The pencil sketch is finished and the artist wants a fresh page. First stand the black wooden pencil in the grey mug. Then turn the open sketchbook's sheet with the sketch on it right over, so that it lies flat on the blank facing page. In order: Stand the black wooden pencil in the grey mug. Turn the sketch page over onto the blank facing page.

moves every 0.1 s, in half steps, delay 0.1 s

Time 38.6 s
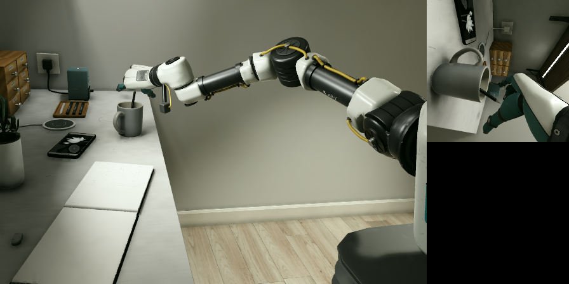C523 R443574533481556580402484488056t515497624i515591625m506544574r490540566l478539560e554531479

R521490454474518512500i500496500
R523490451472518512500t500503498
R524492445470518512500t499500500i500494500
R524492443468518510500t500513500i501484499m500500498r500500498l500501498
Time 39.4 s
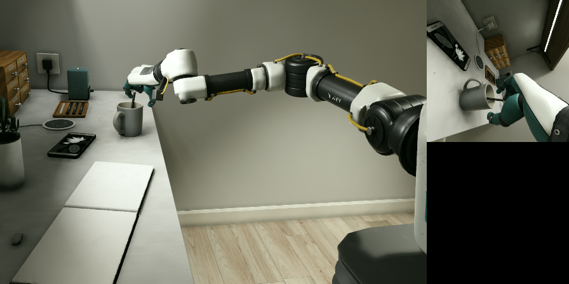C523 R451574511487583554407471522027t515517624i516574625m506544573r490540565l479539558e562543483

R525510439463518503500
R525512439463518503500e495566495
R525516441464518501500e489576490
R523518441462520499500e495538491
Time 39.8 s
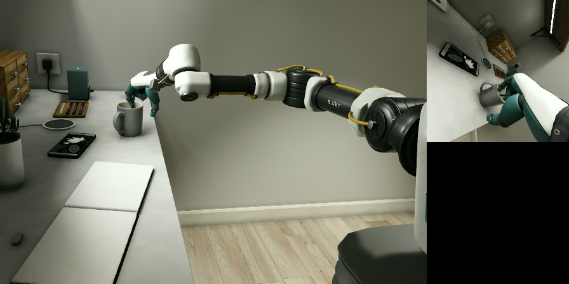C523 R455577498490594532411477540039t515510625i515584625m506544574r490540566l479539560e561555482

R523518441462520499500e503464505
R521520440464520497500e511428510
R520518442464520495500
R518524442463520493500
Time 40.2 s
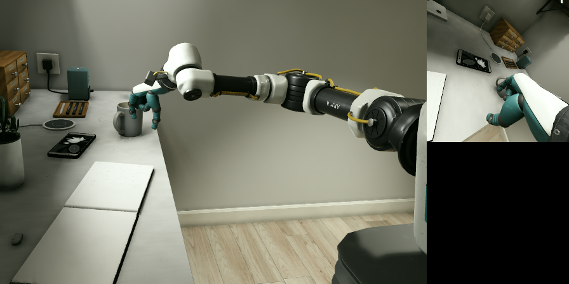C523 R459582485494600508418491556039t515510625i515584625m506544574r490540566l479539560e562545483

R514518445463522491500
R512518447465522489500
R511516449467522489500
R511518451467520489500
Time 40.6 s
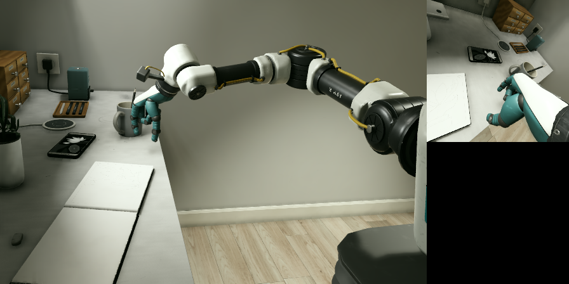C523 R461587473500599484428512568039t515510625i515584625m506544574r490540566l479539560e560528480

R508518455469520490500
R508516461471518488500
R507512467477516489500
R506506473481512491500
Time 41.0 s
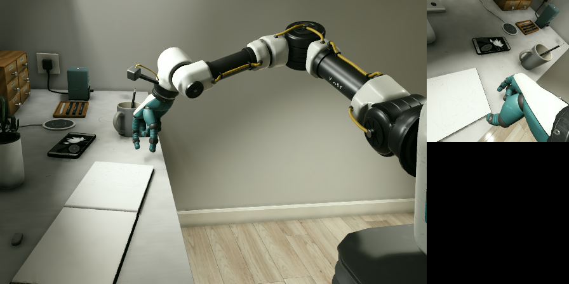C523 R462591464504593463439532573039t515510625i515584625m506544574r490540566l479539560e555517475

R505502482489508494500
hold
hold
hold
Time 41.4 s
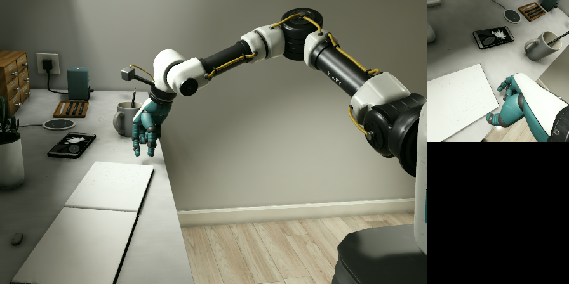C523 R462592461506590457444539573039t515510625i515584625m506544574r490540566l479539560e553514473

hold
hold
R504496501
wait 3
R503508496498498500500
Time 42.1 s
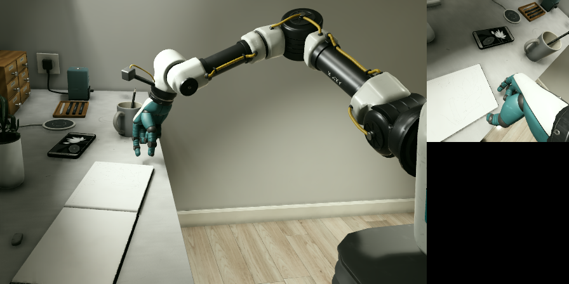C523 R462592461506590457444539573039t515510625i515584625m506544574r490540566l479539560e553514473

R501520494498498498500
R501524492498498498500
R501518492
R503512490
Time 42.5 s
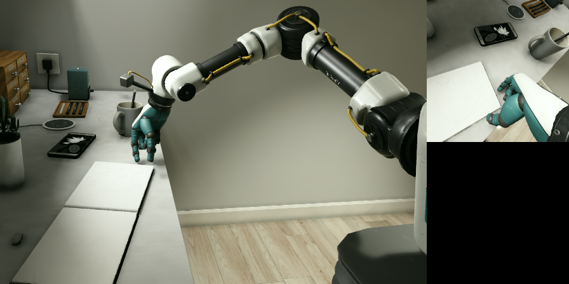C523 R462597460508589456443540572039t515510625i515584625m506544574r490540566l479539560e550513471

R506508489
R504504488
R503498490
R503494494492500501500
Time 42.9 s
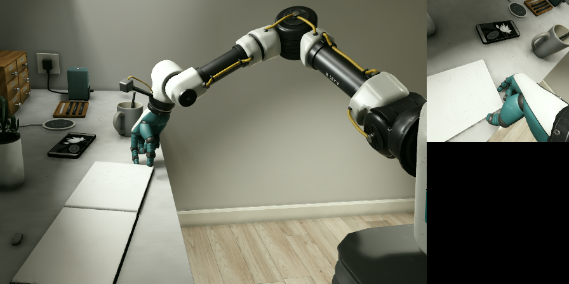C523 R462598458507589456443540572039t515510625i515584625m506544574r490540566l479539560e549513471

R504490501482500501500
R503484505474500500500
R503480507470500500500
R503476507470500500500i501499501
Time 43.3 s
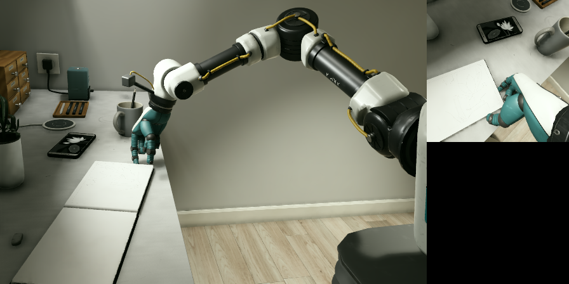C523 R462596459507581442443551565040t515510625i515585625m506544574r490540566l479539560e550513472

R505474505472500500500
R506472499478500501500
R505472495486500502500
R505482493
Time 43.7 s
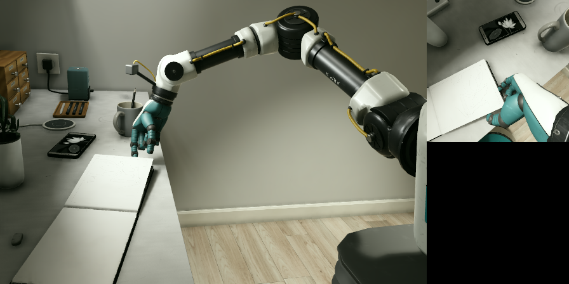C523 R462591458507571429443561555040t515509625i515584626m506544574r490540566l479539560e551513471

R505490495498500500500
hold
hold
hold
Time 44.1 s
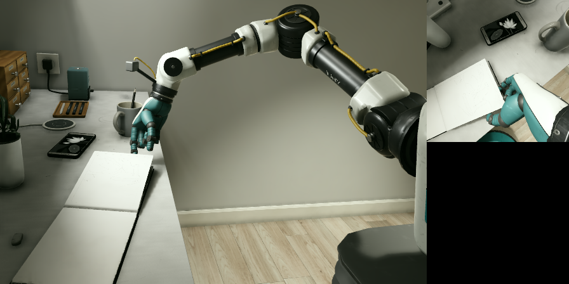C523 R462591458507570429443561555040t515509625i515584626m506544574r490540566l479539560e550512471

R505482497499498504500
R501466490499498506500
R497446481499496510500
R494432471500494514500
R490420458501494518500
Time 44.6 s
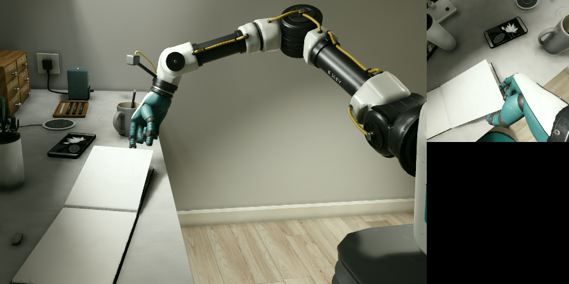C523 R460582455504570429438558553040t515509625i515584626m506544574r490540566l479539560e554510472

R489416448505494519500
R489414436511492522500
R489416424517492525500
R492424414521492525500
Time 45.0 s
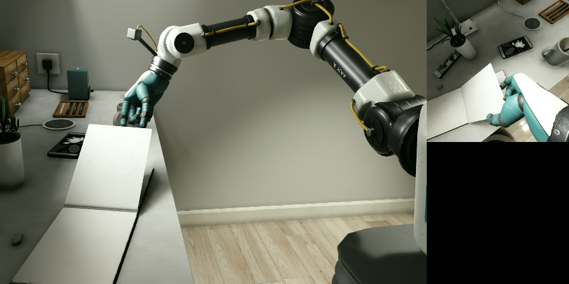C523 R457568445498574433429546553040t515509625i515584626m506544574r490540566l479539560e558502469

R495432408523492525500
R500446403524492528500
R502456397526490530500
R507470396526490530500
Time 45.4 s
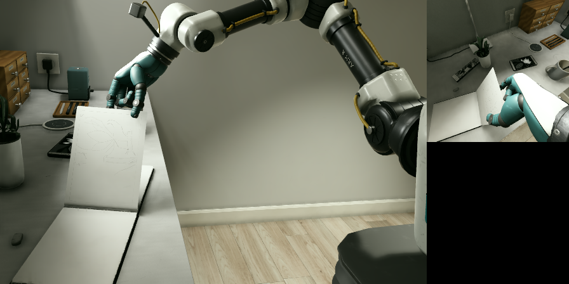C523 R456556427487583446419523555040t515509625i515584626m506544574r490540566l479539560e560490461

R508480398528490528500
R511494409526490528500
R512504419526492530500
R510516429526492532500
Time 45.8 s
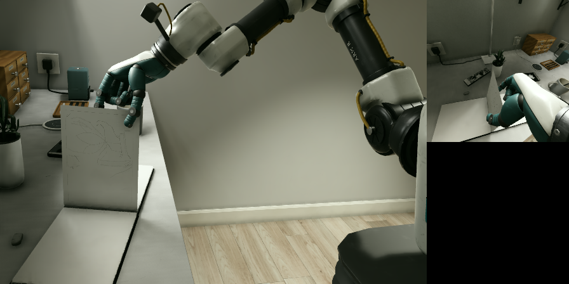C523 R457554406471589465414492550040t515509625i515584626m506544574r490540566l479539560e557484452

R509526435525488534500
R509540439525484536500
R508550447525480536500
R507556452525476534500
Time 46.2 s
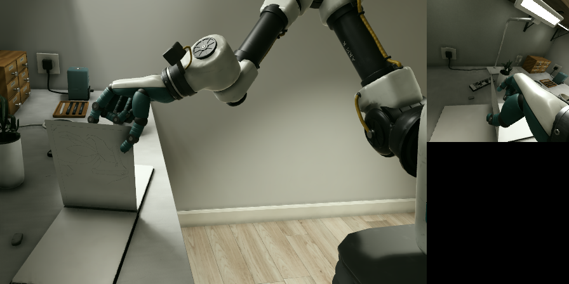C523 R458562395453586478415463537040t515509625i515584626m506544574r490540566l479539560e547485446

R506558458526472532500
R508562461524468530500
R507564465524466528500
R509564467523466525500
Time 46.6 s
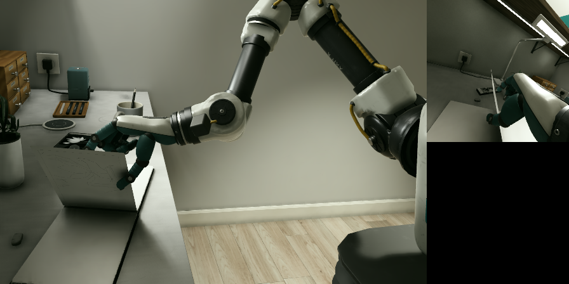C523 R458574387441578481420442512040t515509625i515584626m506544574r490540566l479539560e534495443

R508564469523464523500
R508562469522462519500
R510558473520462517500
R513548480516466516500
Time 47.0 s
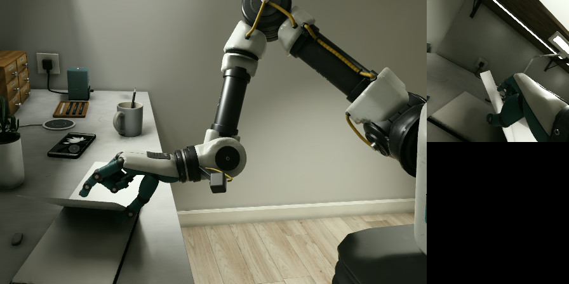C523 R459586382435573477428432486040t515509625i515584626m506544574r490540566l479539560e524506441

R516534488512474512500
R519520497507484507500
R522508503
R523504505
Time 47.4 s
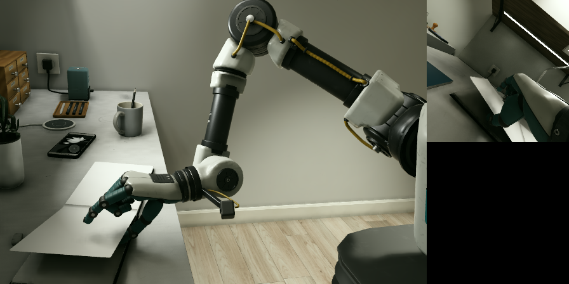C523 R462593380434570472437429470040t515509625i515584626m506544574r490540566l479539560e522511443

R523502507500500500500
R519502507
R515502506
R510500503
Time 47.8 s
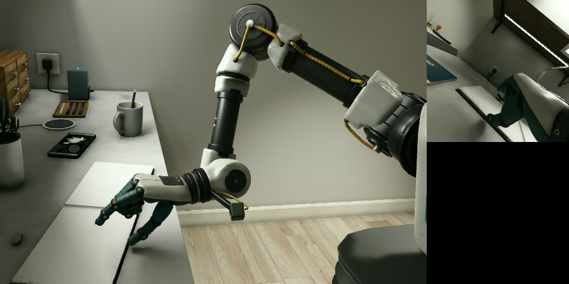C523 R466594382434570472437428470040t515509625i515584626m506544574r490540566l479539560e523514447

hold
hold
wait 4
R500498498
hold
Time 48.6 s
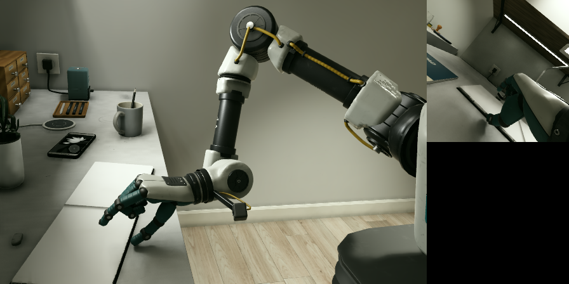C523 R467594382434570472437429470040t515509625i515584626m506544574r490540566l479539560e523514447

hold
hold
R506484503t500492500i500508500
R507472505t500486500i500514500
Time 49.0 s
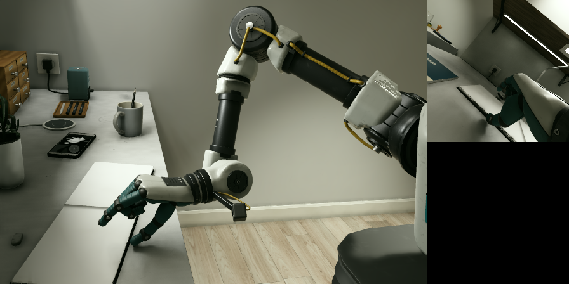C523 R466594382434570472437429470042t515508625i515586626m506544574r490540566l479539560e524514448

R509454509i500512499
R507442511
R504432513
R502430512
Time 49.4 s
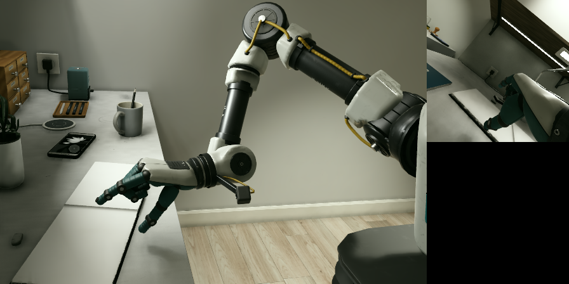C523 R467584385434570472437429470060t515495625i515598625m506544574r490540566l479539560e534512458

R499438510
R497450508
R498468502
R502486500
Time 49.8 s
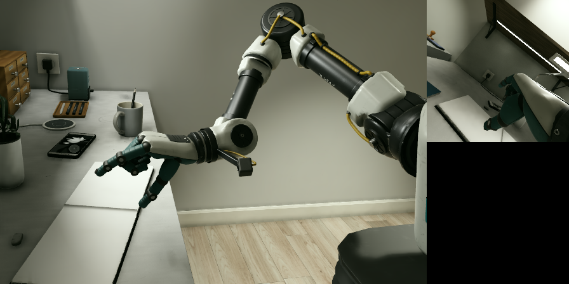C523 R467574386434570472437429470061t515495625i515598625m506544574r490540566l479539560e542512466

hold
hold
R502496498
hold
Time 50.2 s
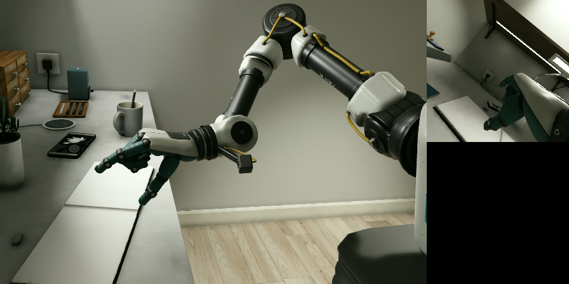C523 R467574386434570472437429470061t515495625i515598625m506544574r490540566l479539560e542513466

hold
hold
hold
hold
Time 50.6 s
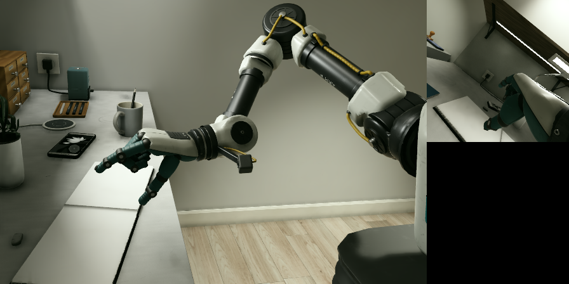C523 R467574386434570472437429470061t515495625i515598625m506544574r490540566l479539560e542512466

hold
hold
hold
hold
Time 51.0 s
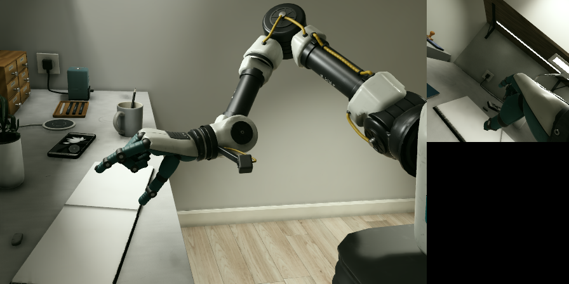C523 R467574386434570472437429470061t515495625i515598625m506544574r490540566l479539560e542512466

done
